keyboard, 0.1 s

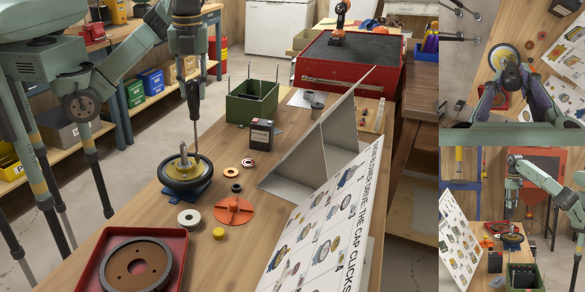R -69 286 725, 1 100 2, 100 -1 0, 31. Base. Camera 570, -1 53 85, 100 2 0

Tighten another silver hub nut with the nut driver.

> s1 e2 x9
